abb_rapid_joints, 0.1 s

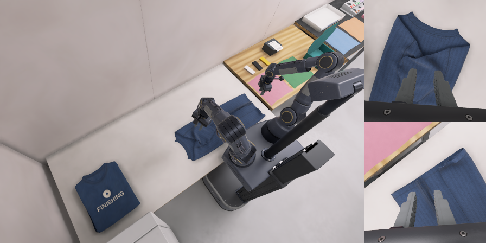R joints 11 13 3 124 -35 48 -42, 337 -288 180, -5 -7 -100, -87 50 0, 26. L joints 15 11 18 122 -39 59 -48, 344 277 220, -4 17 -99, 97 25 0, 26. Torso joints 573. Base. Camera -42 714 1355, 37 -29 -88, -56 -83 4
T_ROB_R: MoveAbsJ [11.0,13.3,3.5,124.3,-35.0,47.5,-42.2], vmax, fine, tool0;
T_ROB_R: g_MoveTo 25.5;
T_ROB_L: MoveAbsJ [15.5,11.0,17.9,121.7,-39.3,58.8,-48.4], vmax, fine, tool0;
T_ROB_L: g_MoveTo 25.5;
Set_torso [573.2];
Set_base [0.0,0.0,0.0];

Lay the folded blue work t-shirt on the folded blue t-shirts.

T_ROB_R: MoveAbsJ [11.2,13.0,3.4,124.6,-35.0,47.3,-42.4], vmax, fine, tool0;
T_ROB_L: MoveAbsJ [15.4,10.6,18.0,122.1,-39.2,58.8,-48.3], vmax, fine, tool0;
Set_base [-8.0,-8.1,0.1];
